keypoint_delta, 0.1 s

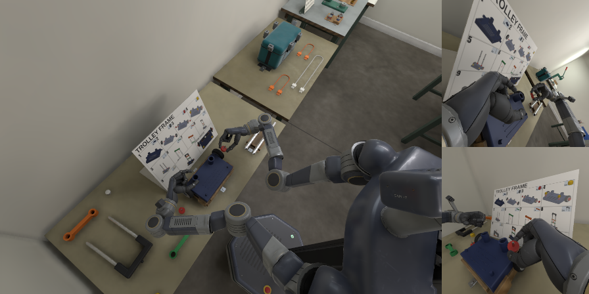R 107 890 502, -44 57 -70, -90 -27 34, 12, tips 16 28 124, 15 67 125, 6 45 63, -10 43 56, -22 42 50. L -35 856 333, 85 8 52, 52 -15 -84, 28, tips 15 -17 124, 15 -76 125, 6 -44 74, -10 -40 66, -22 -40 59. Base. Camera 1016, 9 87 49, 99 -10 0

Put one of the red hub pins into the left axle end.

R469485469497485492519488480t501510497i502489497m500501499r500501500l500500500 L505497523503470485515470481t499500500i500499500m500500501r500499499l500500500 B500500500
